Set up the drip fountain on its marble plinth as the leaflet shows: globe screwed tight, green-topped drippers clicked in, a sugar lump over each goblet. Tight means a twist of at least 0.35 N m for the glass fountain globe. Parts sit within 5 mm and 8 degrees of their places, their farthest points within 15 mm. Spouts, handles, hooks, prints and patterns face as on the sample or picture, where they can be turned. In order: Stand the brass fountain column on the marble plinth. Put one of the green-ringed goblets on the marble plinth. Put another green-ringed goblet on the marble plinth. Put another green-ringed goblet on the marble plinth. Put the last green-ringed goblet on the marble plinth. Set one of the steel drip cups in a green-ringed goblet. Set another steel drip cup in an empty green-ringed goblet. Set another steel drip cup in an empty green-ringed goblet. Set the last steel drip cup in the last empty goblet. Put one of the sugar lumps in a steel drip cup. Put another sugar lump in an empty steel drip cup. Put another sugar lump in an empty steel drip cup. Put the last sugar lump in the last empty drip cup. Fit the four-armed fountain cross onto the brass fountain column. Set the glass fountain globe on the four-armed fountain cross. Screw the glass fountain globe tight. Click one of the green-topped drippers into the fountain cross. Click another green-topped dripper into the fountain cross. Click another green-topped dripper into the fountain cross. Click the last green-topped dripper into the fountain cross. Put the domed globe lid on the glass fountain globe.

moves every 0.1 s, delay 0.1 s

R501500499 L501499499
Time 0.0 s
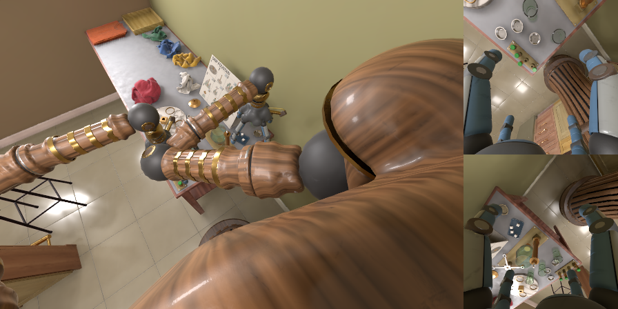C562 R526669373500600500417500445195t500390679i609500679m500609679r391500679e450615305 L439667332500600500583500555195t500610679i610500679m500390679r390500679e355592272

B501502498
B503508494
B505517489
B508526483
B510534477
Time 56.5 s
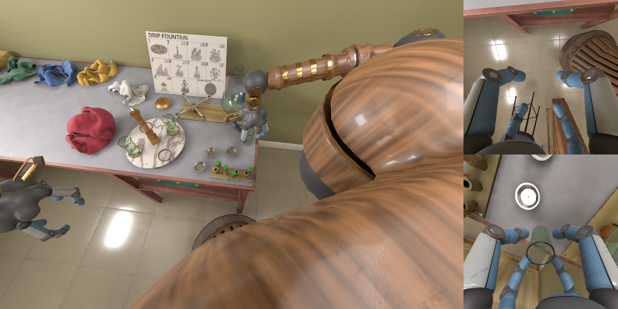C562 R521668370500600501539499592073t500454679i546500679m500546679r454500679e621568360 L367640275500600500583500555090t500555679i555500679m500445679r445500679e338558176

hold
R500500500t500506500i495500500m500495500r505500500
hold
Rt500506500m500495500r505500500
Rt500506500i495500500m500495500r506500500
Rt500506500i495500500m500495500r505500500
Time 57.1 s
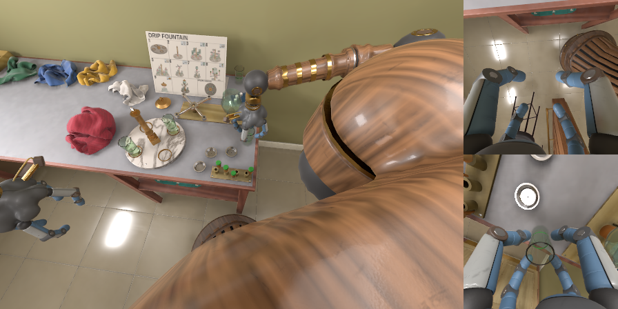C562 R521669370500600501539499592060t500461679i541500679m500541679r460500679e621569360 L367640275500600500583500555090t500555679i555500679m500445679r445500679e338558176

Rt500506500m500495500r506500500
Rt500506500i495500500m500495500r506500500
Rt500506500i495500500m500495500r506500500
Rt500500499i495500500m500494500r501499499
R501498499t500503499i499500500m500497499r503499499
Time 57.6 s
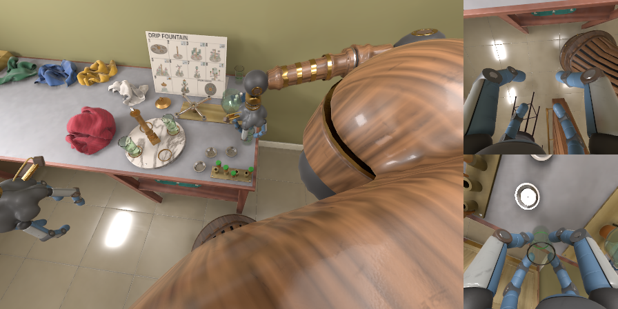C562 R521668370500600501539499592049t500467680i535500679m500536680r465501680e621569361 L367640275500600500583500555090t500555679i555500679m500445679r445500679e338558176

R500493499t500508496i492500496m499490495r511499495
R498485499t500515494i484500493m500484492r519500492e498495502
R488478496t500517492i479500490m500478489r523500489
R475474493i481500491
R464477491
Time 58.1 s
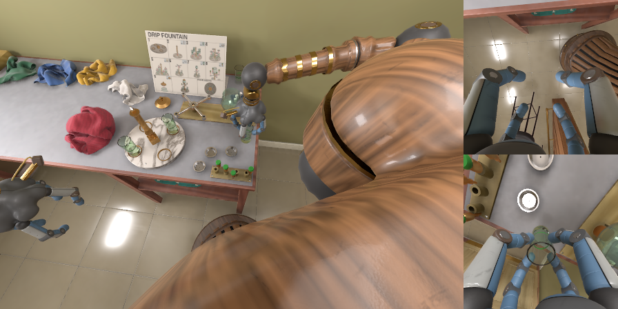C562 R515659369500600501539499592047t500468679i534500678m501534679r467501679e616564364 L367639275500600500583500555090t500555679i555500679m500445679r445500679e338558176

R456483490i481499491r521499490
R453488489
R453490489
R453492488e450507526
R453493488e449509522
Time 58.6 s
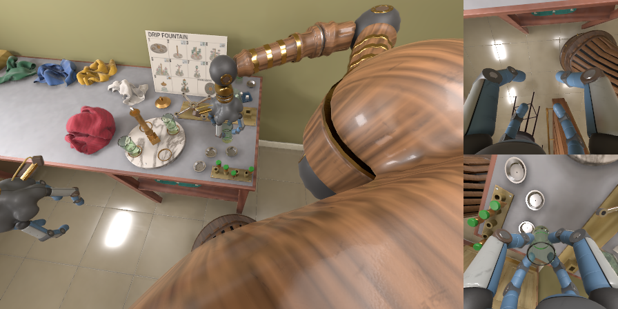C562 R490652363501600501539499592047t500468679i534500678m501534678r467501679e591564380 L367638275500600500583500555090t500555679i555500679m500445679r445500679e338557175

R452494488499500501500m498479491
R453495489
R453497488
R452496489
R452497489
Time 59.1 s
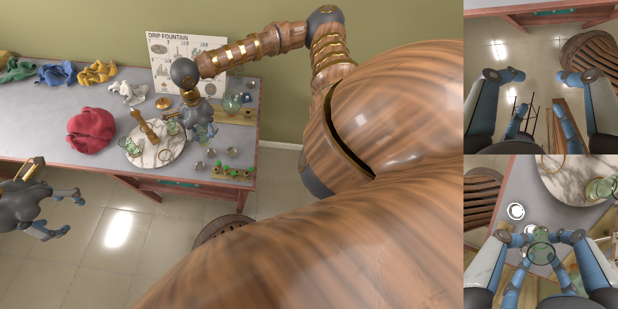C562 R463651357501600500540500592047t500468679i534500678m500534679r467501679e561568389 L367640275500600500583500555090t500555679i555500679m500445679r445500679e338558175

R453498489
R454499489
R454500489e451507499
R453503489e450509496
R454506489e453510494
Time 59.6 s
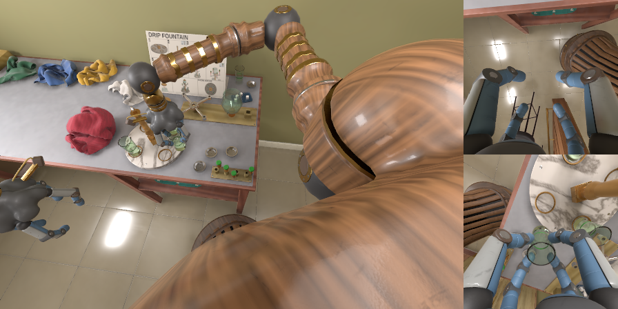C562 R436651351501600500540500592047t500468679i534500678m500534679r467501679e533569389 L368639275500600500583500555090t500555679i555500679m500445679r445500679e339558175

R460510491
R469515492
R482515495
R494513499
R500507500
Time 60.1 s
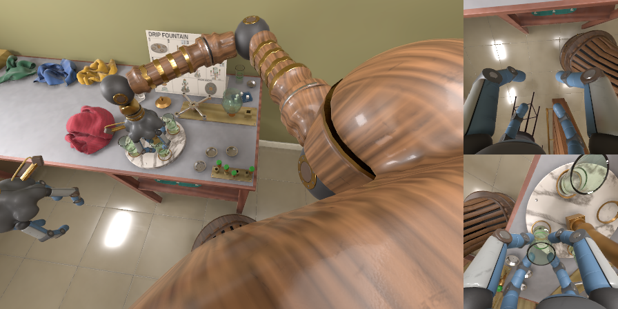C562 R422658348501600500539500592047t500468679i534500678m500534679r467501679e518574386 L368639275500600500583500555090t500555679i555500679m500445679r445500679e339558175

R502502500500501501500
hold
hold
hold
hold
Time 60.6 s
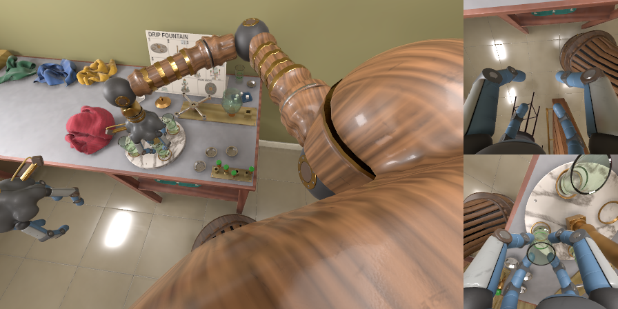C562 R421659348500600500540500592047t500468679i534500678m500534679r467501679e518574386 L368639275500600500583500555090t500555679i555500679m500445679r445500679e339558175

hold
hold
hold
R502498500t500515493i481498491r521500491
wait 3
R502502498
R502505497501500501500
R501506498
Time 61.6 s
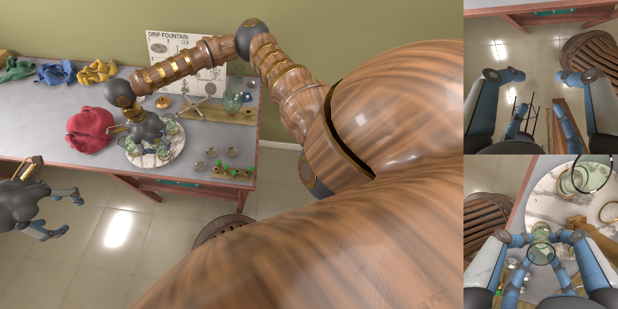C562 R422660348500600500540500592047t500468679i533500678m500534679r466501679e518575386 L368639275500600500583500555090t500555679i555500679m500445679r445500679e339558175

R502506499
R502505499
R501504500
R501502500
hold
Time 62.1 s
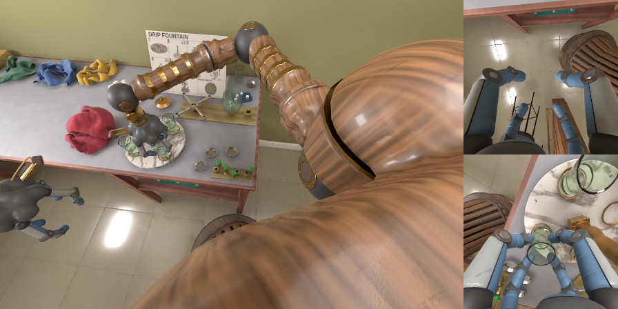C562 R422663348499600501540500592047t500468679i533500678m500534679r467501679e518576386 L368639275500600500583500555090t500555679i555500679m500445679r445500679e339558175

hold
R501499500
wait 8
Rt500508497i490499496m499489496r511500496
R502501500t500501500i499500500m500499500r501500500
Rt500499500i501500500m500501500r499500500
Rt500498500i501500500m500502500r498500500
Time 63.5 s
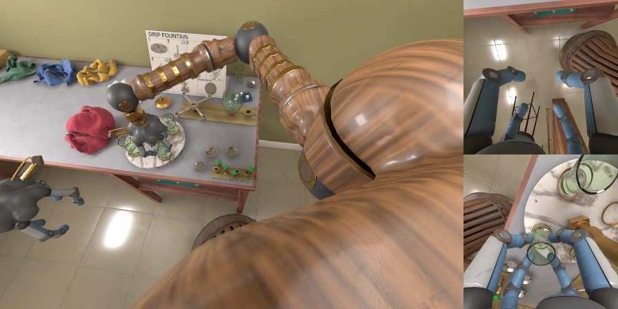C562 R422663348499600501540500592049t500467680i535500679m501536679r465501679e518576386 L368639275500600500583500555090t500555679i555500679m500445679r445500679e339558175

Rt500498499i502500499r498500499
Rt500497500i502500500m500502500r497500500
Rt500490500i509500500m500508500r492500500
R501499499t500489500i511500500m499510500r490500500
Ri508500501m499507500
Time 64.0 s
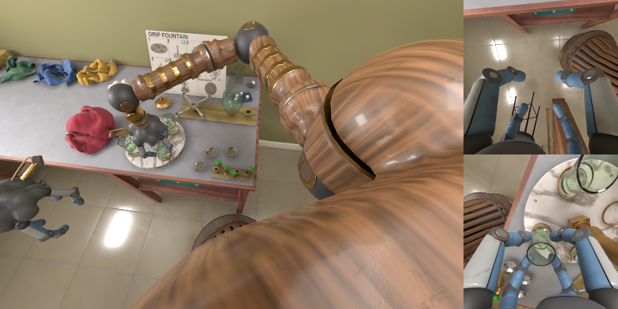C562 R422663348499600501540500592065t500458679i542500678m501542679r459501679e518576386 L368639275500600500583500555090t500555679i555500679m500445679r445500679e339558175

Rr496499500
Rm500501500
R502494500
R502485500
R502477500
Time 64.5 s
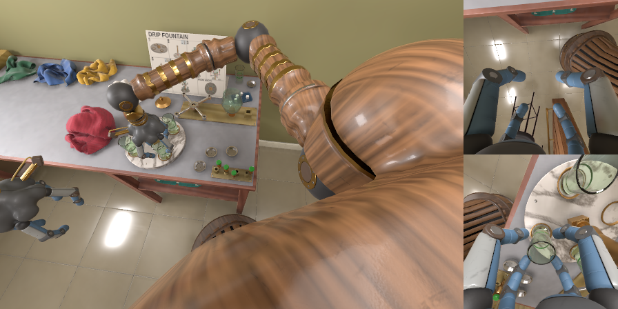C562 R422660348499600501540500592072t500454679i546500679m500546679r454500679e518575386 L368639275500600500583500555090t500555679i555500679m500445679r445500679e339558175

R505472500
R514472504501500500500
R528475510
R540481514
R546486517500500500500
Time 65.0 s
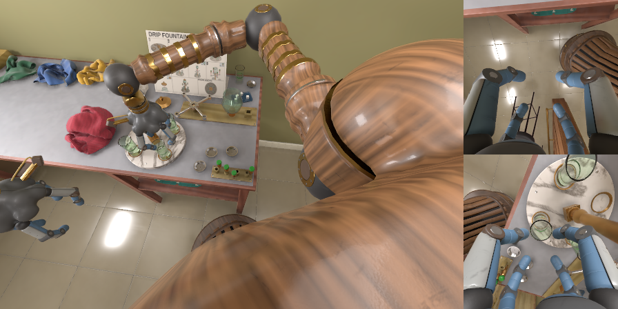C562 R433647352499600502540499592072t500454679i546500679m500546679r454500679e530566389 L368639275500600500583500555090t500555679i555500679m500445679r445500679e339558175

R548490519e548496504
R548492521501500500500e550496502 Le499501503
R547493522e550494499
R547494523501500499500e551494497
R546495524
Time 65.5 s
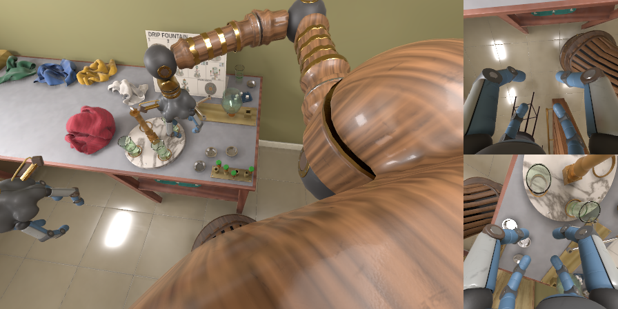C562 R458642363498600504540498592072t500454679i546500679m500546679r454500679e559562389 L367639275500600500583500555090t500555679i555500679m500445679r445500679e339558175

R546496525501500500500
R545496527
R545497528
R543498529501500500500
R542498530e540500483
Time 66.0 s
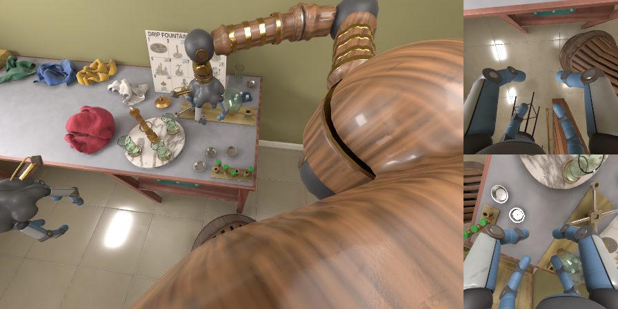C562 R482640379497600505540497592072t500454679i546500679m500546679r454500679e588559382 L367638275500600500583500555090t500555679i555500679m500445679r445500679e338558175

R541498531501500499500
R540498533502500500500
R539498534
R538499535
R535500537502500500500
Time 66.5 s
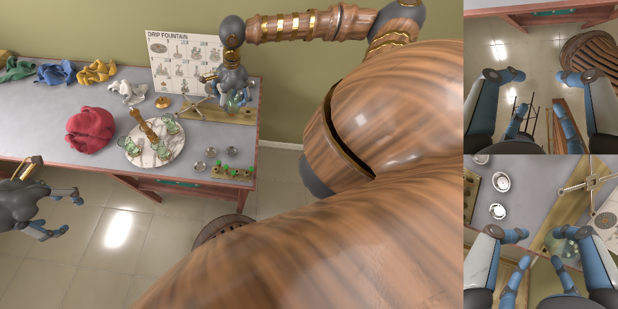C562 R504640397497600506539496592072t500454679i546500679m500546679r454500679e607558371 L367638275500600500583500555090t500555679i555500679m500445679r445500679e338558175

R533500539
R532500541
R529501542502501500500e508505494
R525501543
R523502545502500500500
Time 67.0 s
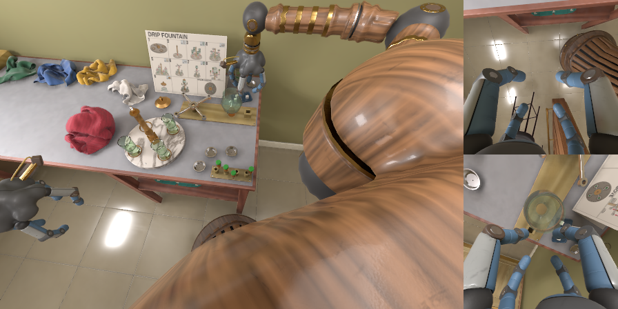C562 R520641421496600508540494592072t500454679i546500679m500546679r454500679e614559366 L367638275500600500583500555090t500555679i555500679m500445679r445500679e338558175

R519503547
R514504547502500500500
R509505548
R504506549502500500500
R498506550
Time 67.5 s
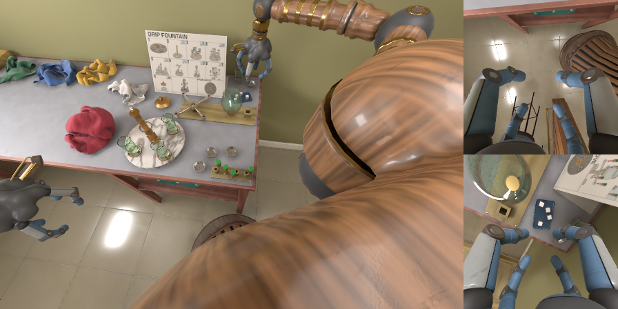C562 R527644448496599509539493592072t500454679i546500679m500546679r454500679e607562371 L367638275500600500583500555090t500555679i555500679m500445679r445500679e338558175

R492507549503500500500
R486509547
R481512545
R477513540503500500500
R475514534
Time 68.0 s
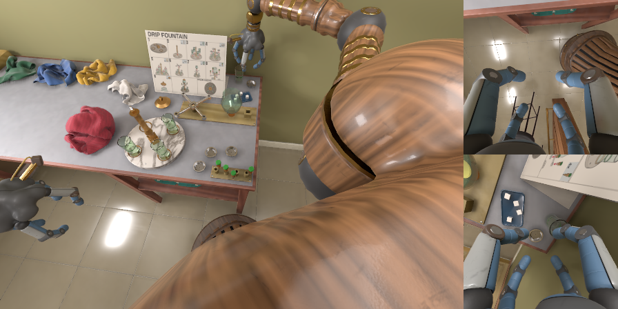C562 R520650474495599511539492592072t500454679i546500679m500546679r454500679e586567382 L367638275500600500583500555090t500555679i555500679m500445679r445500679e338558175

R479513524
R485512513
R491508506
Rm503504500
Rm504505500
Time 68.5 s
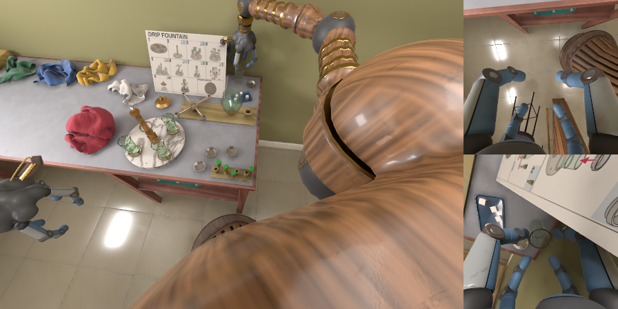C562 R514655482496599515541488591068t500454679i546500679m497542678r454500679e575570386 L367638275500600500583500555090t500555679i555500679m500445679r445500679e338558176

R498502502m505506501
Rm506507501
Rm507508501
Rm507509501
Rm508509501
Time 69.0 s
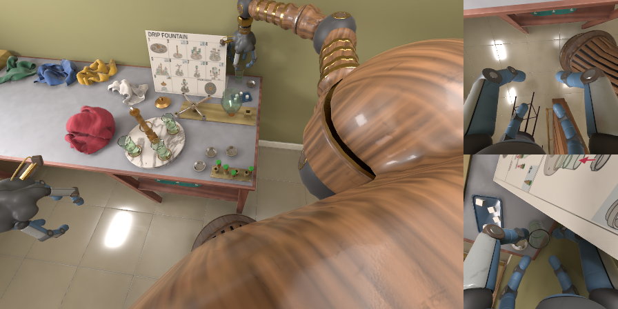C562 R514655482496599516541487590069t500454679i546500679m497542678r454500679e576570386 L367638275500600500583500555090t500555679i555500679m500445679r445500679e338558176

Rm508510501
hold
Rm508510501
R498500501498498501500m508510500
R498500498501500503500m509510500
R498499497504502504500m508509500
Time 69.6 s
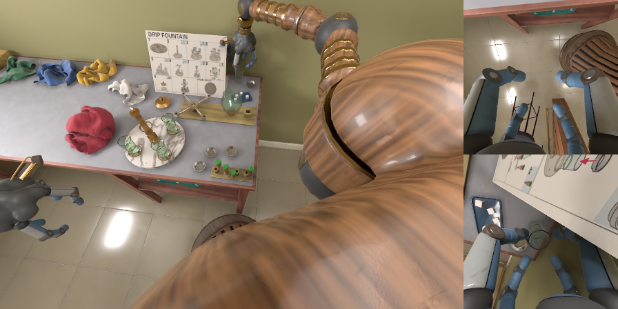C562 R514655481493598518543486589074t500454679i546500679m503547679r454500679e580571385 L367639275500600500583500555090t500555679i555500679m500445679r445500679e338558175

R498496498506504506500m504507500
R498495499506504506500m502504500
R499496499505503505500
R498498499503501503500m495495500
Rm493493500
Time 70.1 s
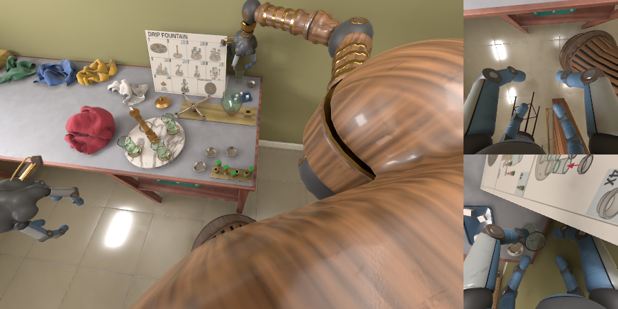C562 R513654482487595529550481584079t500454679i546500679m506553679r454500679e588572381 L367638275500600500583500555090t500555679i555500679m500445679r445500679e338558175

R499499499500500501500
Rm497496500
hold
hold
hold
hold
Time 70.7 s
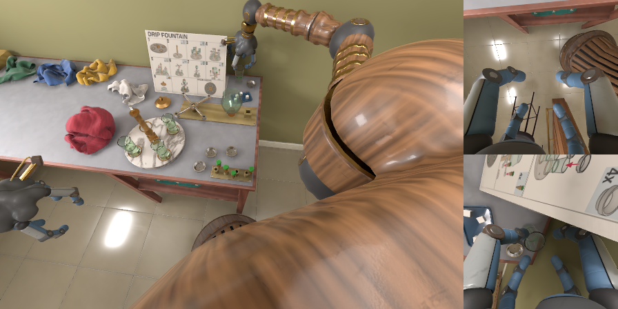C562 R513654482486595529551482584072t500454679i546500679m500546679r454500679e588572381 L367638275500600500583500555090t500555679i555500679m500445679r445500679e338558175

R499499498
R498499498
hold
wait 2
R502503498502502499500e498507500
R503507497503503499500e501507499
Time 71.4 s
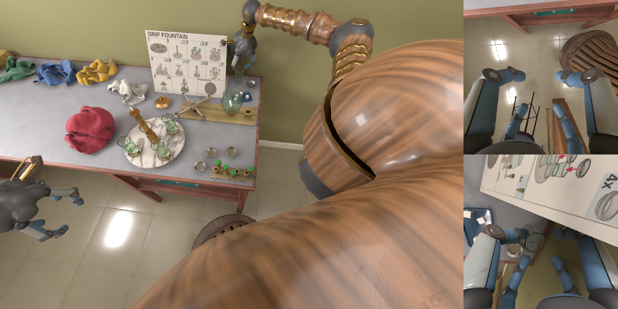C562 R512655482487595529551481584072t500454679i546500679m500546679r454500679e588573381 L367638275500600500583500555090t500555679i555500679m500445679r445500679e338557175

R502513497e499510499
R501517498e496512500
R500519499
R501518499
R501514499
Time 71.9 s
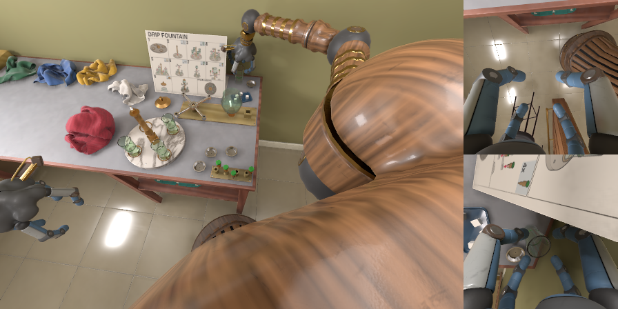C562 R513663481488594531552479583072t500454679i546500679m500546679r454500679e588578380 L367638275500600500583500555090t500555679i555500679m500445679r445500679e338558175

R500509499
R500504499
hold
hold
hold
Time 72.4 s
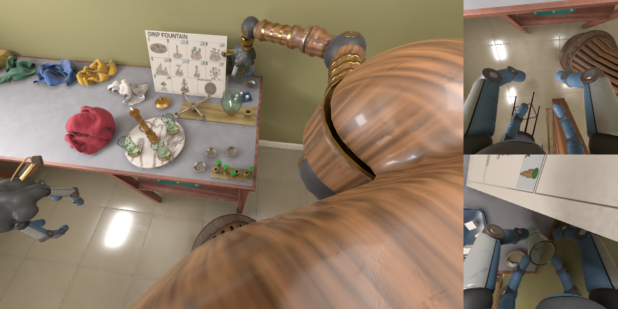C562 R513667481488594532552479583072t500454679i546500679m500546679r454500679e588580380 L367638275500600500583500555090t500555679i555500679m500445679r445500679e338558175

Rt500505500i494500500m500495500r505500500
hold
Rt500505500i494500500m500495500r505500500
Rt500505500i494500499m500495500r505500500
Rt500505500i494500500m500495500r505500500
Rt500505500i494500500m500495500r505500500
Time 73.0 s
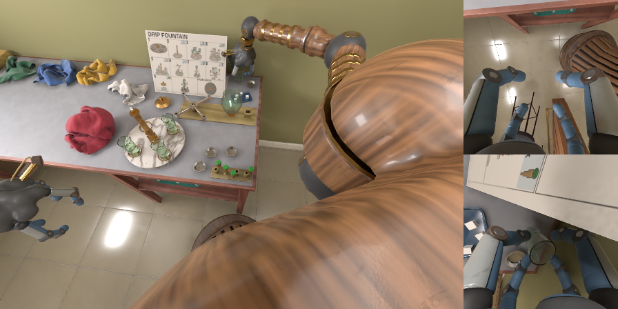C562 R513667481488594532552479583058t500462679i538500679m500539679r461500679e588580380 L367638275500600500583500555090t500555679i555500679m500445679r445500679e338558175

Rt500505500i495500500m500495500r505500500
Rt500505500i499500500m500495500r501500500
Rt500501499i497500499m500498499r502500499
R500498499t500506497i489500495m500491496r510500496
R500492498t500511494i481499491m500483492r518500492
R501483495500501500500t500515493i477500489m500479490r522500490
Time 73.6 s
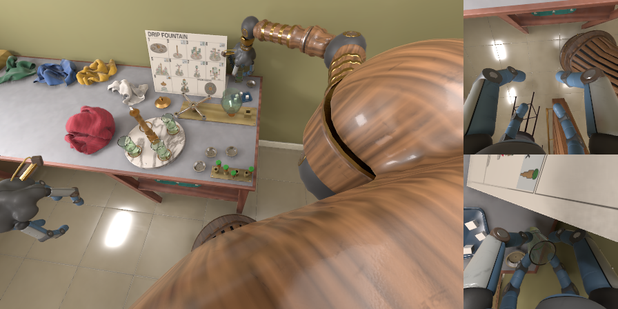C562 R513666481488594532552479583050t500465679i534500678m500535678r464500679e588579380 L367638275500600500583500555090t500555679i555500679m500445679r445500679e338558175

R505472486500503500500i479500491
R508466475500505501500m500481492
R508465465499506500500i481499492
R505468459499507500500
R498472456499507500500
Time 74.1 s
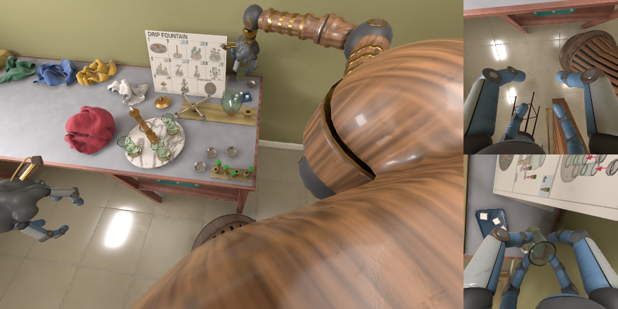C562 R516650467491594533560479577049t500465678i533500678m499534678r464499679e600568375 L367638275500600500583500555090t500555679i555500679m500445679r445500679e338558175

R490477455498507500500
R479483456498507500500
R471488459498507500500e490494506
R463493463498508500500e479499512
R458497468498508500500e471500516
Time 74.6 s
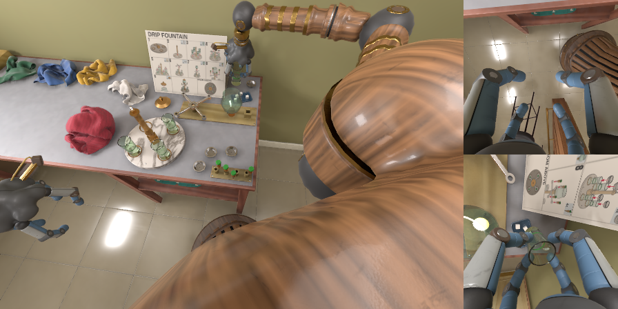C562 R504642445495595532571481568049t500465678i533500678m500534678r464499679e600563376 L367639275500600500583500555090t500555679i555500679m500445679r445500679e338558175

R454500473499508500500e462501519
R453502477499508499500e458505519
R452503480499508499500e453504519
R451504481500508500500e451505517
R451505482500507500500
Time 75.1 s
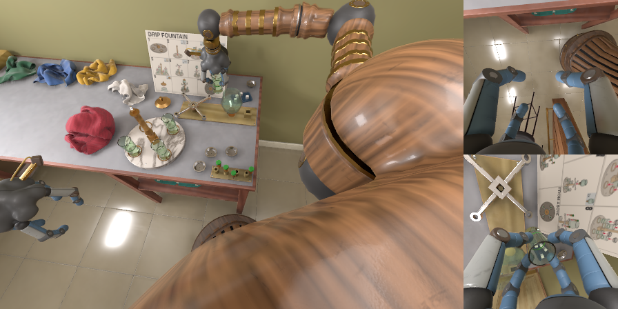C562 R478643433501595531580481556049t500465678i533500678m500534678r464499679e578563385 L367638275500600500583500555090t500555679i555500679m500445679r445500679e338557175

R451504484500507500500
R452505485500508500500
R452505485500508501500
R452504484501508501500
R451504484501508500500e443509501
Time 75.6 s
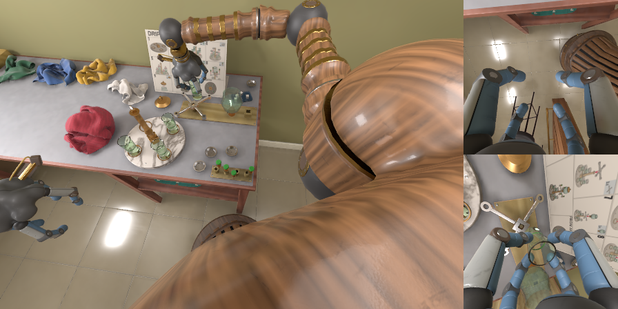C562 R451646424506595530588481543049t500465678i533500678m500534678r464499679e550566390 L368638275500600500583500555090t500555679i555500679m500445679r445500679e339557175

R451504484501508500500e442509498
R452503483501508500500e443507495
R453502482501507500500e445506492
R453501480501507501500e446506489
R455501478501507501500e445507486
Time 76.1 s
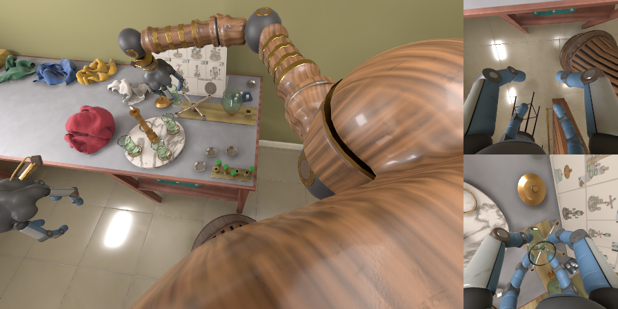C562 R423649415511595530593480529049t500465678i533500678m500534678r464499679e520570387 L368639275500600500583500555090t500555679i555500679m500445679r445500679e339557175

R456501477501507500500
R457500475501507500500
R457499472502506501500i482498492m501482492r522500490
R460500468502506501500
R464503466501506500500
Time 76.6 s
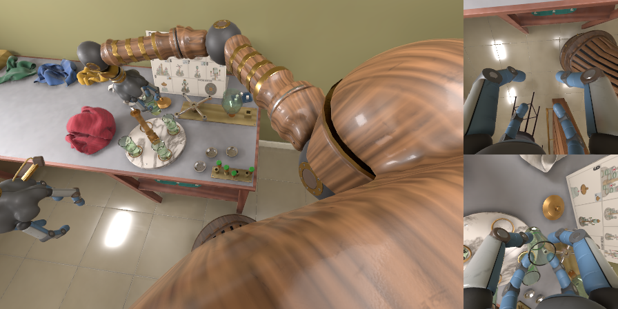C562 R399651401516594530596479516049t500465678i533500678m500534678r465500679e493572376 L368639275500600500583500555090t500555679i555500679m500445679r445500679e339558175

R472509468501505500500
R481515472501504501500
R491517483501503501500
R498514493
R501507498
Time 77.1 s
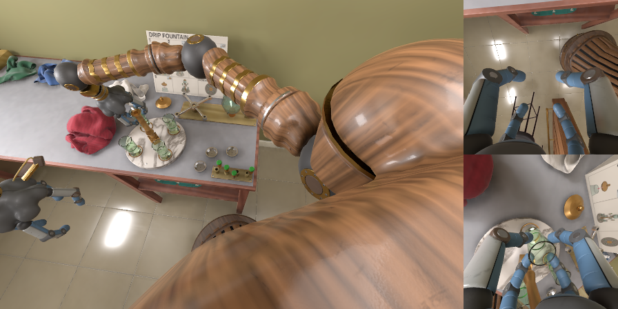C562 R389659389518594530597479508049t500465678i533500678m500534678r465500679e481577368 L368639275500600500583500555090t500555679i555500679m500445679r445500679e339558176

R502502499500500500500
hold
hold
hold
hold
hold
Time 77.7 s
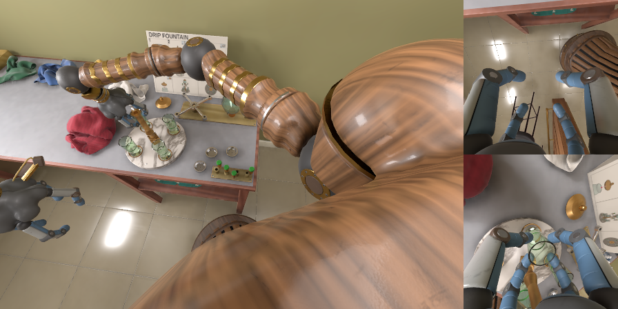C562 R389660389518594530597479508049t500465678i533500678m500534678r465500679e480577368 L368639275500600500583500555090t500555679i555500679m500445679r445500679e339558175

hold
R502498500
R503498500
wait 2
Ri482499493m499482493
hold
R502499500
